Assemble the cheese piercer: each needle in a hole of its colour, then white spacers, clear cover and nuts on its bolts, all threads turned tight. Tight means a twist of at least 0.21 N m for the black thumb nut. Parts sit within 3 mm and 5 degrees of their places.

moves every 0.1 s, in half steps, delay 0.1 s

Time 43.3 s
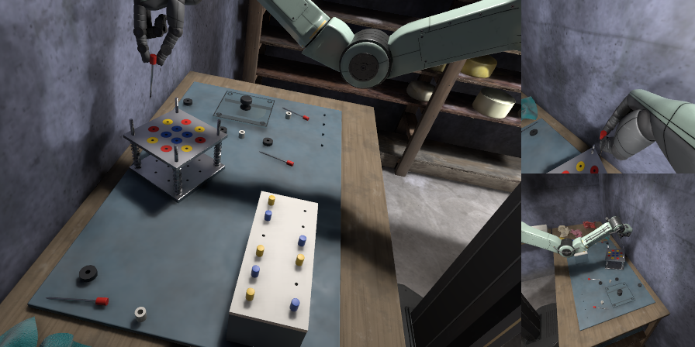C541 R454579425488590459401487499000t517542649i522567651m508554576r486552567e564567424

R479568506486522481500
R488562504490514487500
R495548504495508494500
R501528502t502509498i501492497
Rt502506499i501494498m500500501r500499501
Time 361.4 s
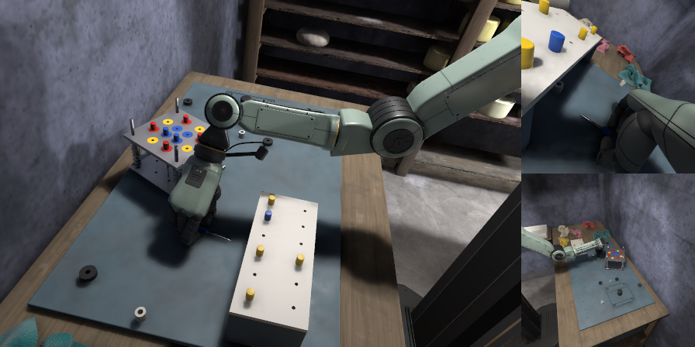C541 R485651372500600500459500409011t522535629i524578630m508552590r487549580e578590396

Ri500496500
Rt500503500i500495500
Ri500495500
Ri500495500
Rt500501500i501495500
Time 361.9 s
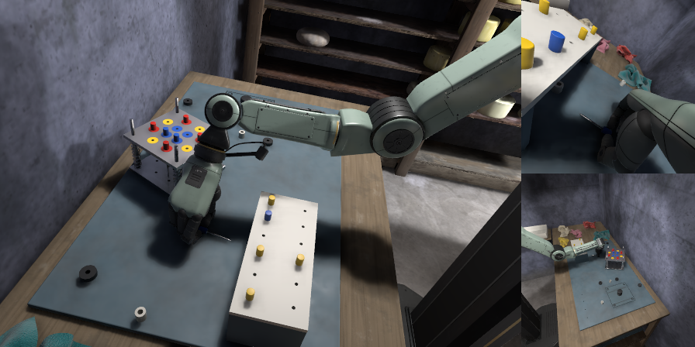C541 R485651372500600500459500409003t522540629i524572630m508552590r487549580e578590396

Rt500503500i501495500
Rt500504500i500501500
Rt500501499i500499499m500500499
Rt500502498i500497498m500500496r500500497
Rr500500496
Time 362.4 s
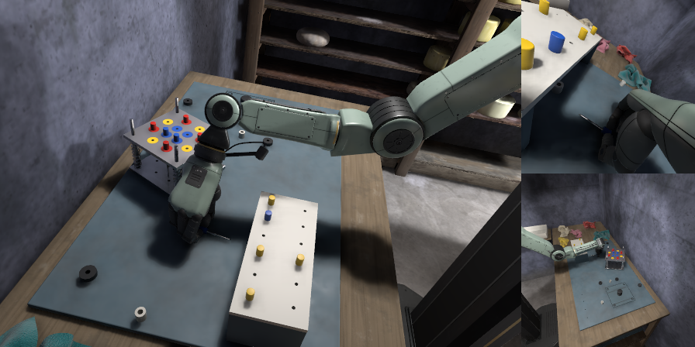C541 R485651372500600500459500409000t522542629i524570631m508552589r487549580e578590396

Rt501503499i501496499m500500496
R500490500m500500496r500500497
R500480500m500500496r500500497
R500474500t500504499i500496498m500500496r500500497
R502474499m500500496r500501497
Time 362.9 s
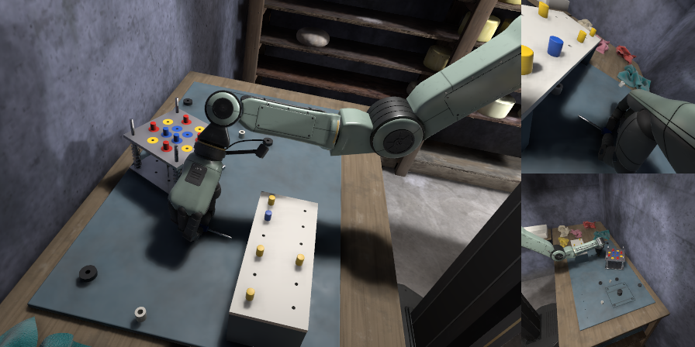C541 R484649372500600500459500409000t522541628i525568631m508553583r487549574e578590396

R500466500500502500500
R502464499m500501498r500501498
R502488499500504500500
R502520496500506500500r500501498
R500534497
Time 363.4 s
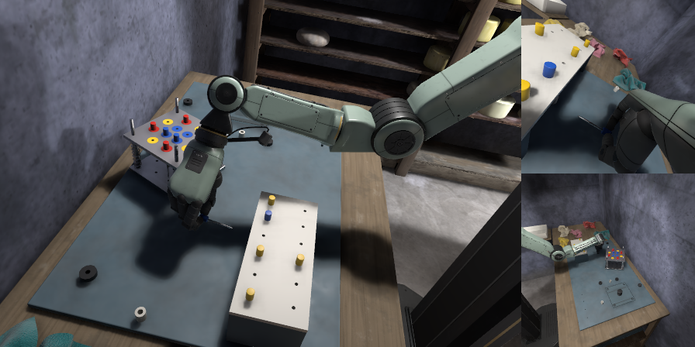C541 R485642372500600500457500410000t522542629i524568631m508553578r487550570e579591396

R500532500500502500500
R500526500
R500522500
R500512500
hold
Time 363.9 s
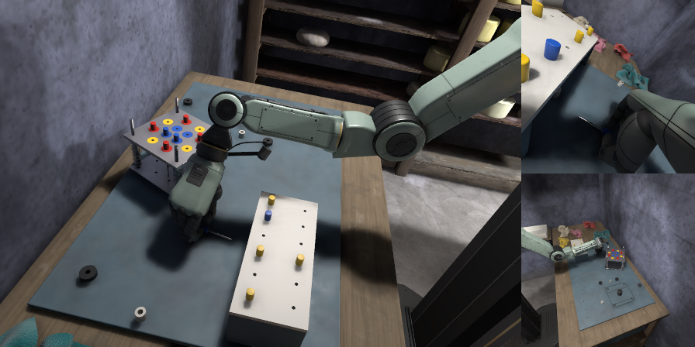C541 R485650371500600500455500411000t522542629i524568631m508554578r487551569e580591396

hold
hold
Rt501502499i501498499
Rt501500500i500499500
Rt500499500i500501500
hold
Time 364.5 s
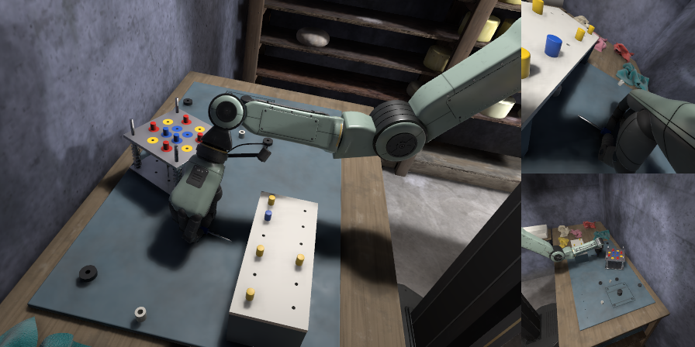C541 R485651371500600500455500411001t522541629i525568631m508554578r487551569e580591396

Rt500499500i500501500
Rt500499500i500502500
Rt500495500i499505500m500500501r500500501
Rt500494500i499507500m500499505r500499505
Rt500496500m500500507r500499506
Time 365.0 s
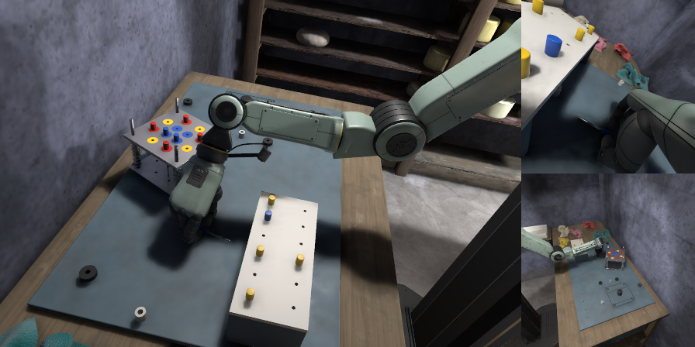C541 R485651371500600500455500411007t522537629i524573631m508554579r487551570e580591396

Rt500499500m500500507r500499507
Rt500501500m500500506r500499505
Rr500499504
hold
Rm500500501
Ri500500499
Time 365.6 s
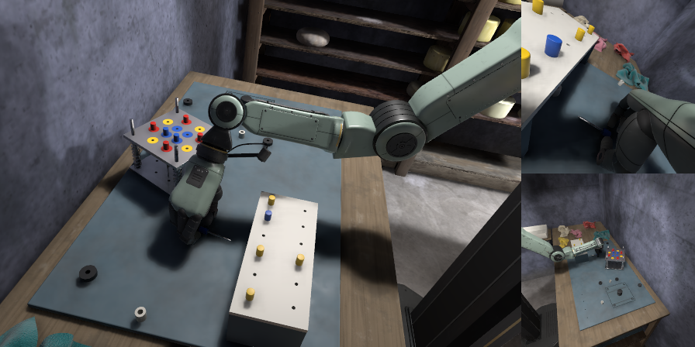C541 R485651371500600500455500411010t522536629i523577631m508553589r487548579e580591396

hold
R500492500
R500478500
R500464500
R500454500
R500454500
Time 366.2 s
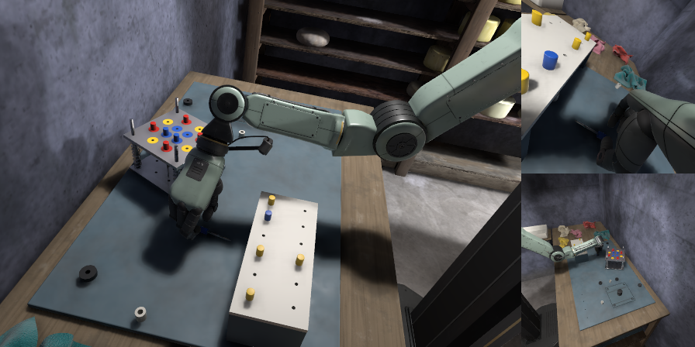C541 R485645371500600500455500411010t522536629i523577630m508553589r487548579e580591396

R500460500
R500472500
hold
R501498502
hold
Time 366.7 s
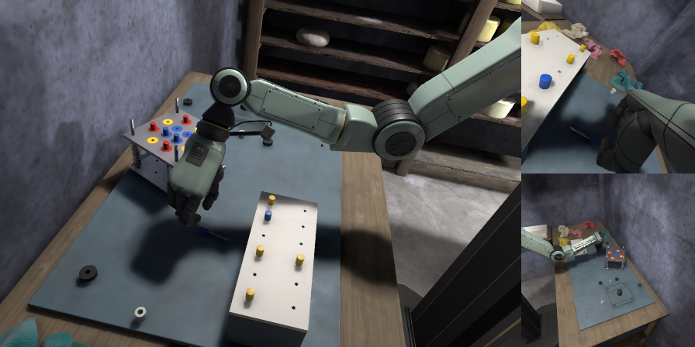C541 R485637371500600500455500411010t522536629i523577630m508553589r487548579e579591396

R500500500
R500508500500498500500t501499500i500501500
R500524500500496500500
R500536500500494500500t500499500
R500540500500492500500
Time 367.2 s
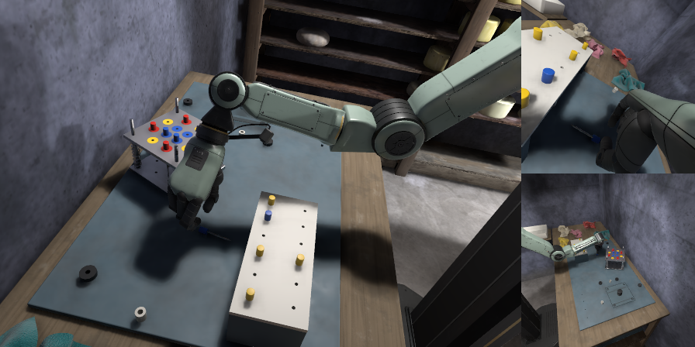C541 R485641372500600500457500410011t523535629i523578630m508553589r487548579e579591396

R500540500500492500500
R500536500
R500526500
R500518500
R500512500
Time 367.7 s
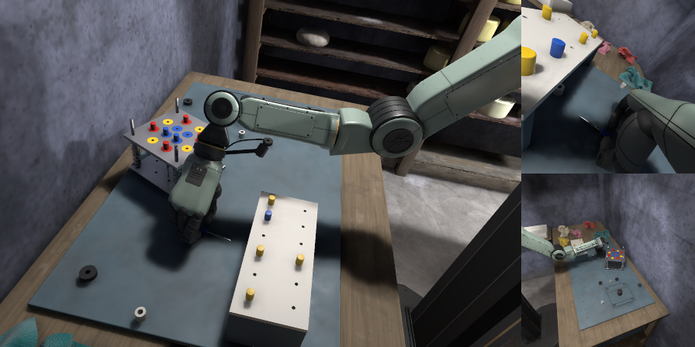C541 R485650372500600500461500408011t522535629i523578630m508553589r487548579e578590396

hold
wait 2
Rt500503500i500497500
Rt500505500i500495500
hold
Ri501495500
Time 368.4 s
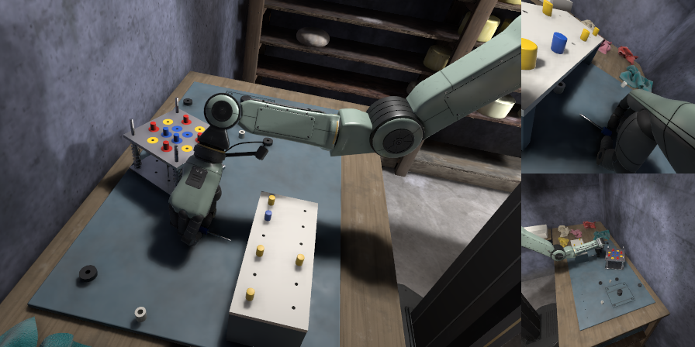C541 R485651372500600500461500408007t522537629i524575630m508553589r487548579e578590396

Ri501495500
Rt500501500i501495500
Rt500503500i500495500
Rt500504500i499500500
Rt500501499i500499499
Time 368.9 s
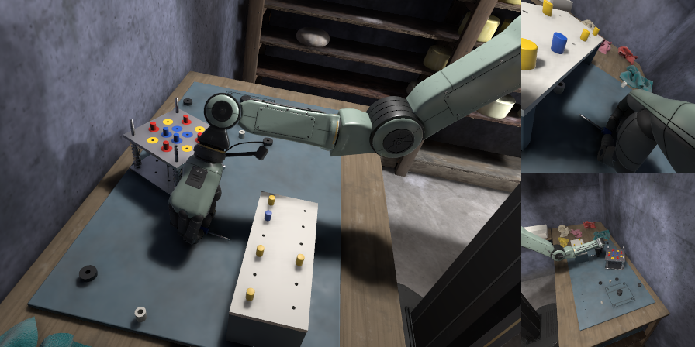C541 R485651371500600500461500408001t522540629i525568631m508553589r487548579e578590396

Rt501502498i501497498m500500496r500500497
R500496500r500500496
R500488500t500503499i500496499m500500496
R500480500i500496499m500500496r500500497
R500478500m500500496r500500497
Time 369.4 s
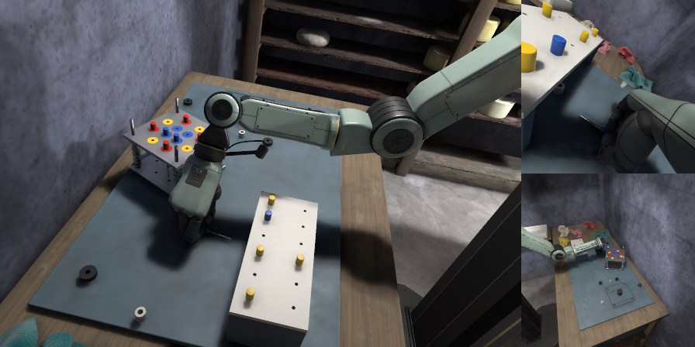C541 R485650372500600500461500408000t523541628i525568630m508553585r487548576e578590396

R500476500t501504498i501496498m500500496r500500497
R500470500500502500500m500500496r500501497
R500470500500504500500
R502478499499506498500
R502498499499508498500t500504499r500501498
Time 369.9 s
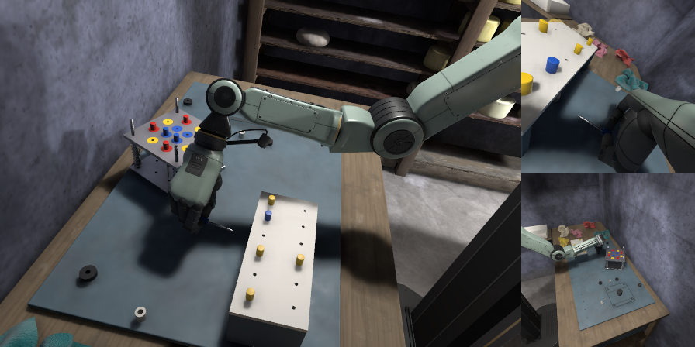C541 R485642372500600500459500409000t522541628i525567631m508553579r487549571e578590396

R500526500500506500500
R500536500500504500500
R500530500
R500522500
R500520500
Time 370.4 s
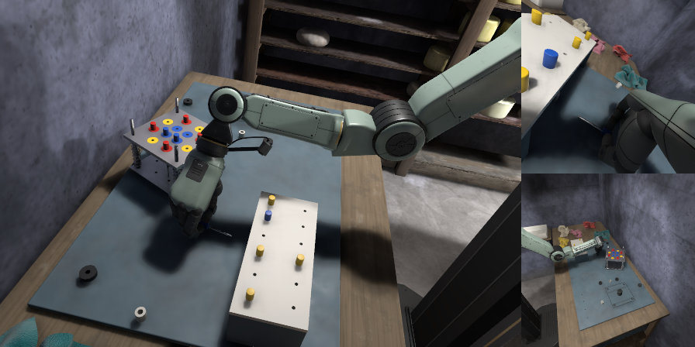C541 R485647371500600500455500411000t522541629i525567631m508553578r487550569e580591396

R500514500
hold
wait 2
R500500500t500502499i500498499
Rt500501500i500499500
Rt500499500i500501500
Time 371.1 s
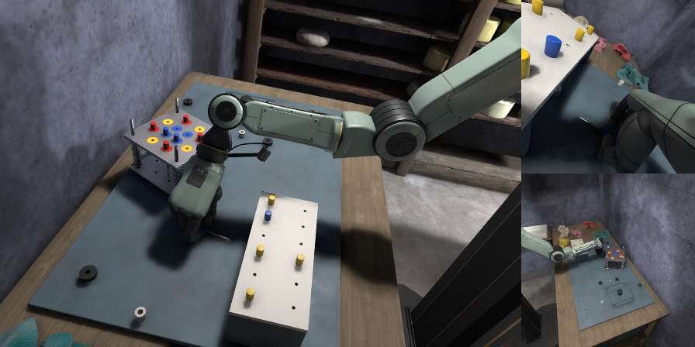C541 R485651371500600500455500411000t522541629i525567631m508553578r487550569e580591396

Rt500499500
Rt500499500i500501500
Rt500498500i500501500
Rt500495500i499505500m500500501r500500501
Rt500494500i499508499m500499505r500499505
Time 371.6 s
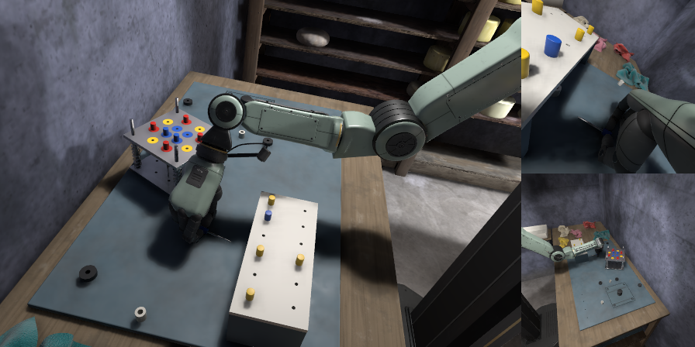C541 R485651371500600500455500411002t522539629i525569631m508553578r487550569e580591396

Rt500497500m500500507r500499507
Rm500500507r500499507
Rt501501500m499500506r500499505
hold
Rm500500502r500500502
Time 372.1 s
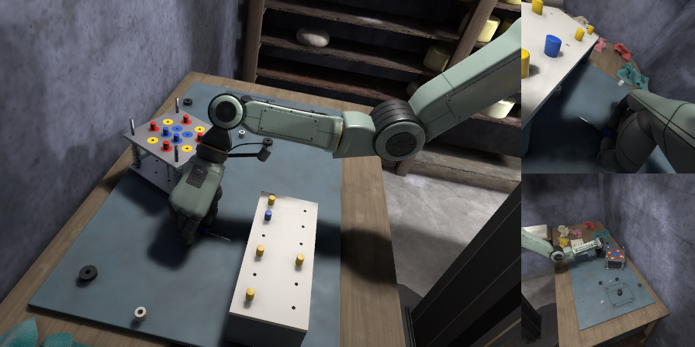C541 R485651371500600500455500411010t522535629i524577630m508552587r487549578e580591396

hold
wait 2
R500492500
R500478500
R500464500
R500454500
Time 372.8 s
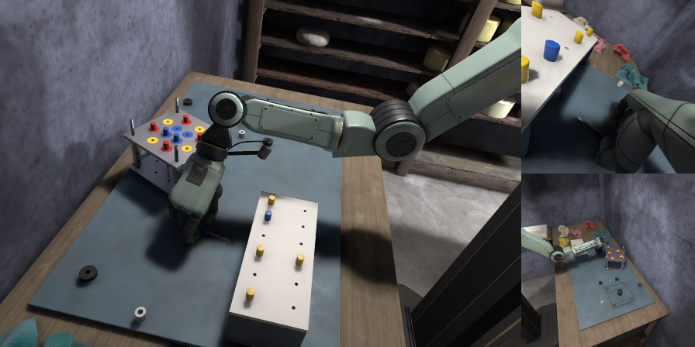C541 R485648371500600500455500411010t523535629i524577630m508552589r487549580e580591396

R500454500
R500460500
R500472500
hold
hold
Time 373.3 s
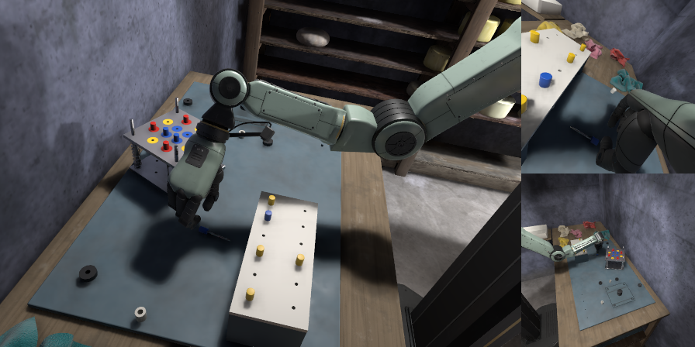C541 R485637371500600500455500411010t523535629i524577630m508552589r487549580e579591396

hold
hold
R501514502500498500500t500499500i500501500
R501530502500496500500
R501540502500496500500
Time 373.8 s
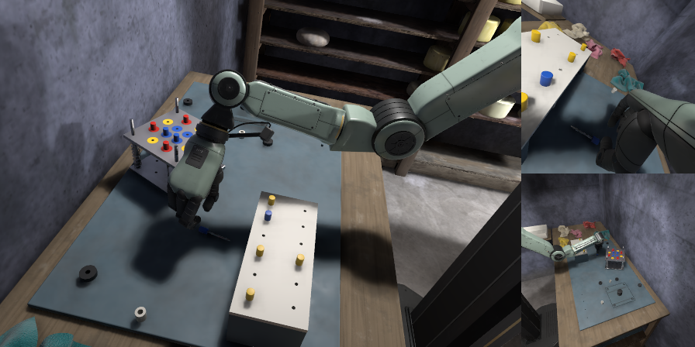C541 R485639372500600500456500410011t523535629i524578630m508552589r487549580e579591396

R501542502500496500500
R501538502500496500500
R500530500
R500522500501500502500
R500516500
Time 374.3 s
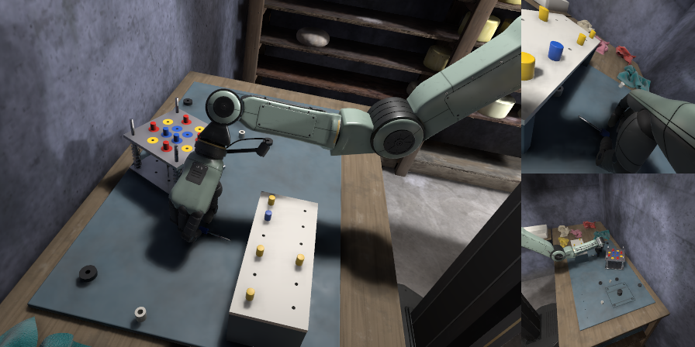C541 R485649372500600500458500409011t522535629i524578630m508552589r487549580e578590396

R500510500
hold
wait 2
Rt500502500i500499500
Rt500505500i500495500
hold
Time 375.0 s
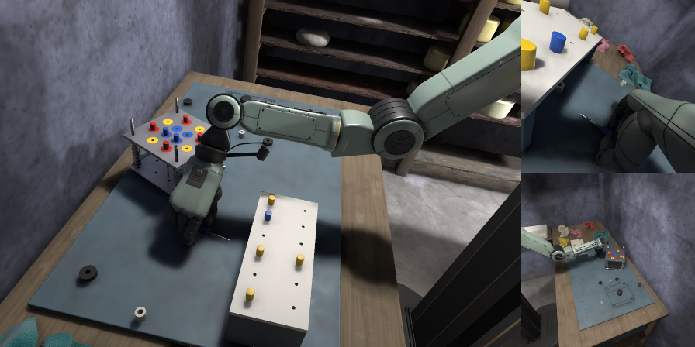C541 R485651372500600500458500409011t522535629i524578630m508552589r487549580e579590396

Ri501495500
Ri501495500
Rt500501500i501495500
Rt500501500i500495500
Rt500503500i500498500
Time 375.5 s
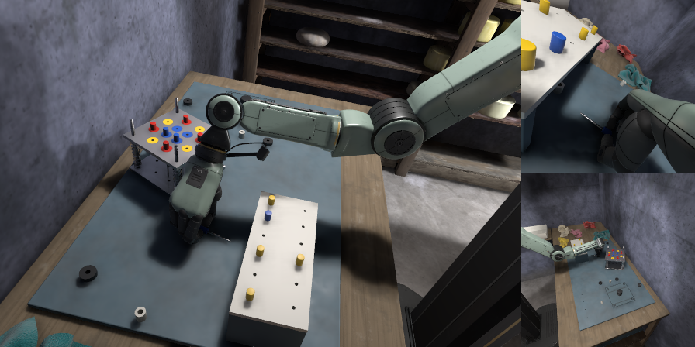C541 R485651372500600500458500409002t523540629i525570631m508552589r487549580e579590396

Rt500501499
Rt500503498i500497498m500500497r500500497
R500498500m500500496r500500496
R500490500t500504498i501496498m500500496
R500480500m500500496r500500497
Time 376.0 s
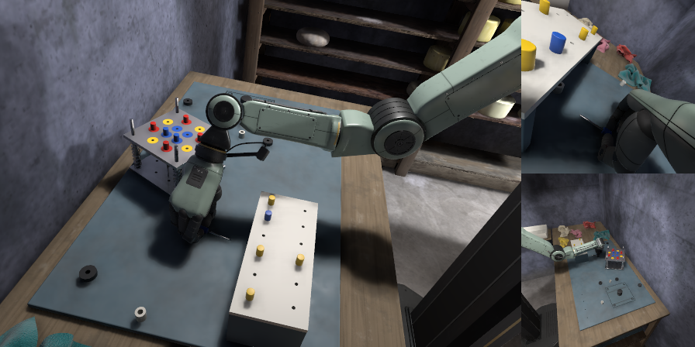C541 R485651372500600500458500409000t522541628i524568630m508552586r487549577e579590396

R502476499m500500496r500500497
R502474499t501503499m500500496r500500497
R500466500m500500496r500500497
R500462500500502500500
R499490498500506500500m500501498r500501498
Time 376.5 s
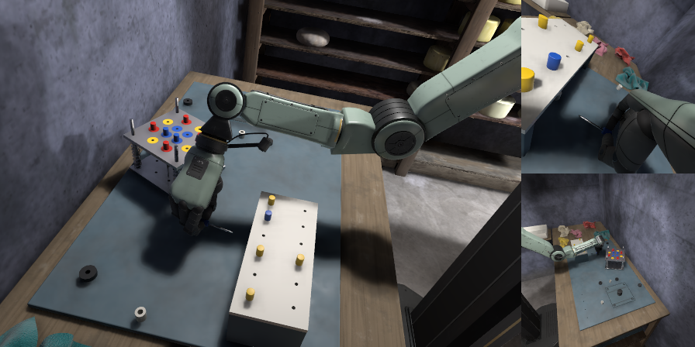C541 R485644372500600500458500409000t522541628i525568630m508552580r487549572e579591396

R500522497499506498500
R500532500
R498530501r500501498
R500526500
R500522500
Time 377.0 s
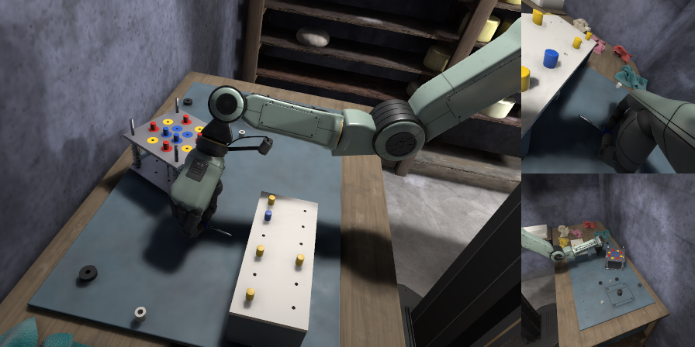C541 R485647372500600500455500411000t522541628i525568630m508553578r487550570e579591396

R500512500
R500504500
hold
hold
Rt500502500i500497499
Rt500501500i500499500
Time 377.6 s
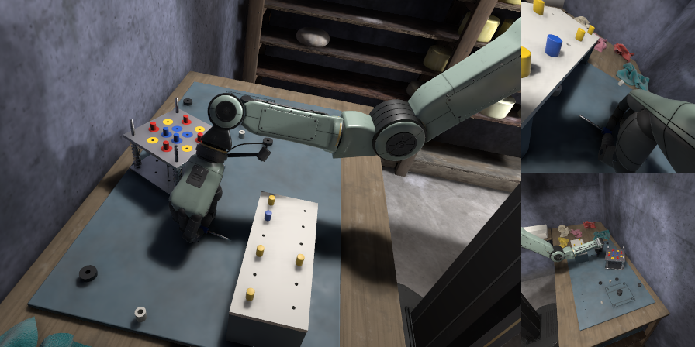C541 R485651372500600500455500411000t522541628i525568630m508553578r487551569e580591396

Rt500500499i500501500
Rt500499500
Rt500499500
Rt500498500i500501500
Rt500497500i500503500
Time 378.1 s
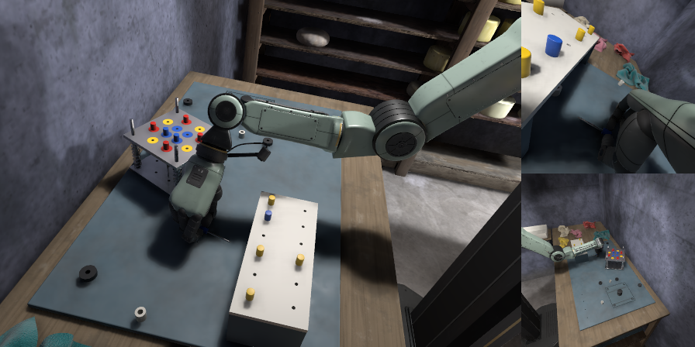C541 R485651372500600500455500411002t522540628i525569631m508553578r487551569e580591396

Rt500495500i499508500m500499503r500499503
Rm500499507r500499506
Rt500499500m500500507r500499507
Rm500500507r500499506
Rr500499505
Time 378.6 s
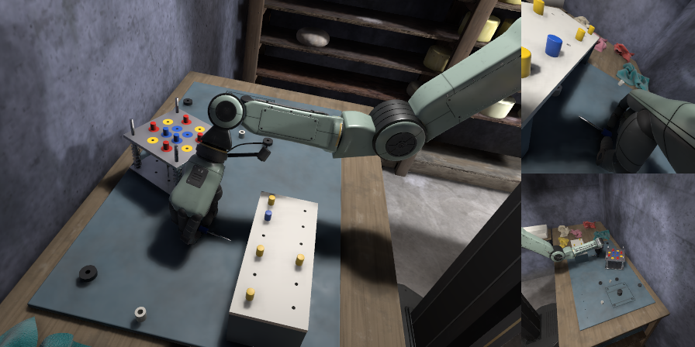C541 R485651372500600500455500411010t522535628i524577631m508552584r487549574e580591396

Rm500500503
hold
R500498500
hold
R500498500
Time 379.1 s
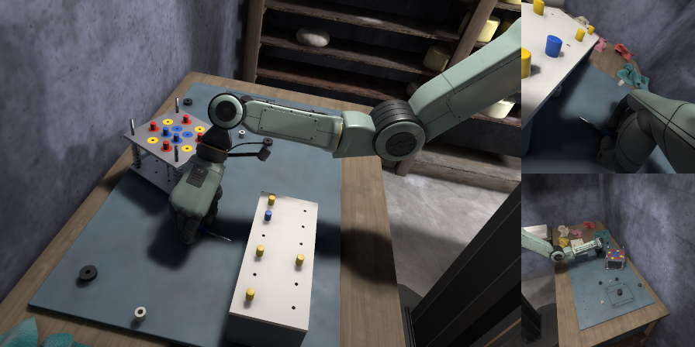C541 R485650372500600500455500411010t522536628i524577631m508553589r487548579e580591396

R500486500
R500470500
R500458500
R500454500
R500456500
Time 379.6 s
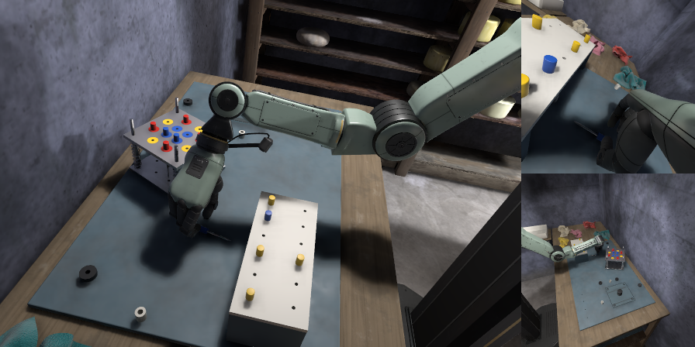C541 R485643372500600500455500411010t522536628i524577631m508553589r487548579e580591396

R500464500
R500480500
hold
hold
R500516500500498500500t500499501i499501500
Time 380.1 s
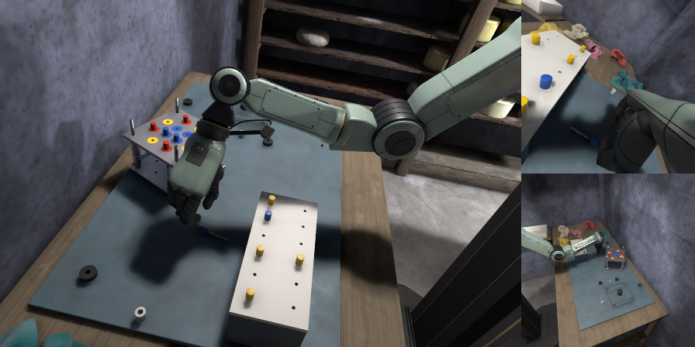C541 R485637372500600500455500411010t522536628i524577631m508553589r487548579e579591396

R501532502500496500500
R501542502500494500500t500499500i500501500
R500542503500494500500
R501538502
R500532500
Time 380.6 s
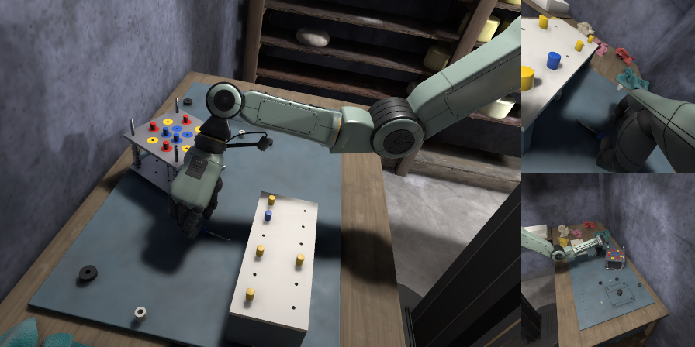C541 R485646372500600500459500409011t522535629i523578631m508553589r487548579e578590396

R500524500
R500516500
hold
R500502500
hold
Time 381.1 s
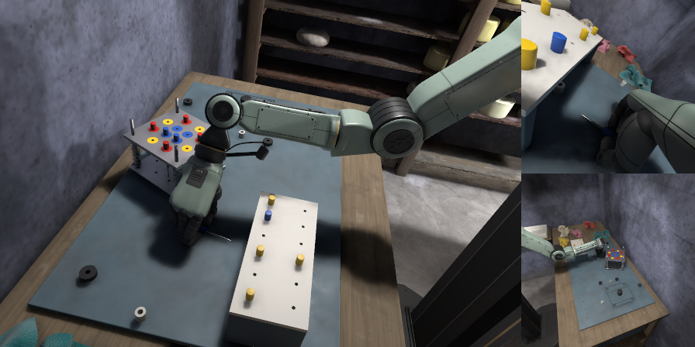C541 R485651372500600500459500409011t522535628i523578631m508553589r487548579e578590396

hold
Rt500501500i500498500
Rt500505500i500495500
hold
Ri500495500
Ri500495500
Ri500495500
Rt500501500i500495500
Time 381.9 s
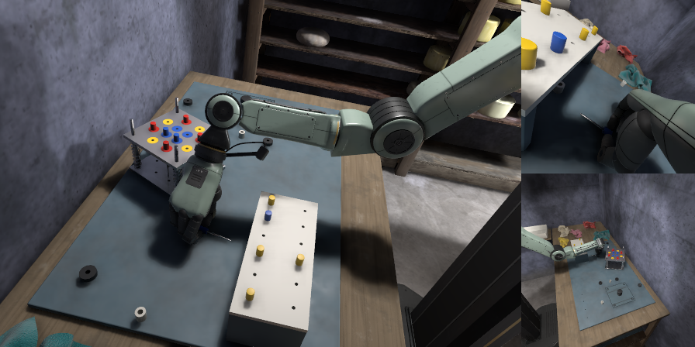C541 R485651372500600500459500409003t522540628i524572631m508553589r487548579e578590396

Rt500503500i500495500
Rt501500500i500499499
Rt501502499i501498498m500500498r500500499
R500500500t501503498i501497498m500500496r500500496
R500490500t500504498i500496498
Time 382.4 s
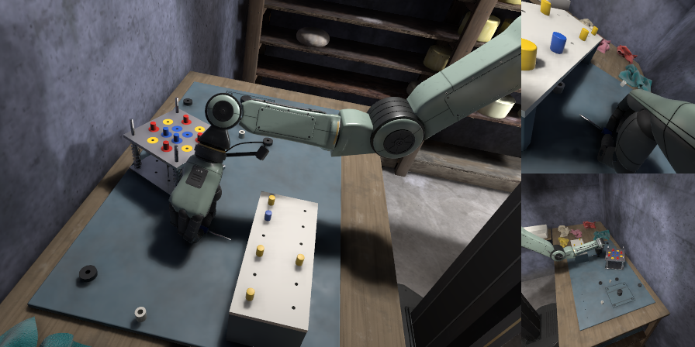C541 R485651372500600500459500409001t522540629i525568631m508553589r487548579e578590396

R500478500i500496499m500500496r500500496
R500474500m500500496r500500497
R502474499m500500496r500500497
R500466500500502500500m500500496r500501497
R500464500500504500500
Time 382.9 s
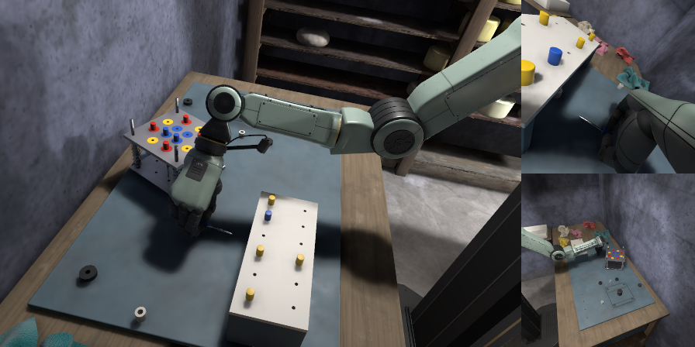C541 R485646372500600500459500409000t522541628i524567631m508553582r487548573e578590396

R500490497500506500500t501504499m500501497r500501498
R500522497500506500500
R499534498r499501498
R499530498500502500500
R500526500
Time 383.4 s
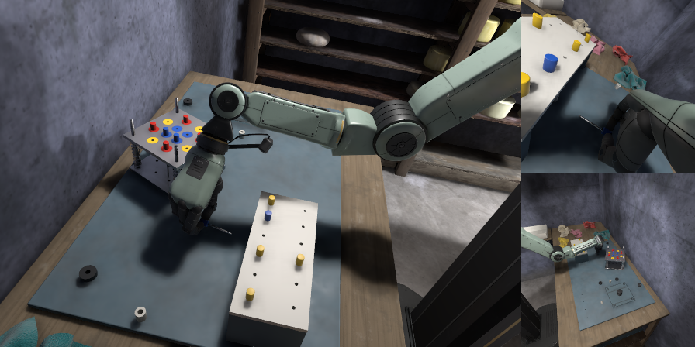C541 R485646372500600500455500411000t522541629i524567631m508554578r487550570e580591396

R501522502
R500512500
R500504500
hold
hold
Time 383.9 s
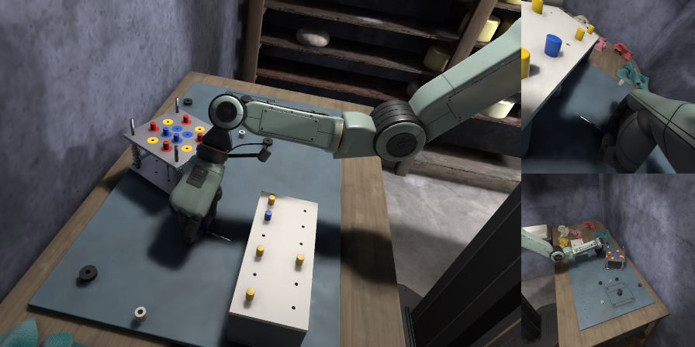C541 R485651372500600500455500411000t522541629i524567631m508554578r486550569e580591396

Rt500502499i500498499
Rt500501500i500499500
Rt500499500i500501500
Rt500499500
Rt500499500i500501500
Rt500498500i500501500
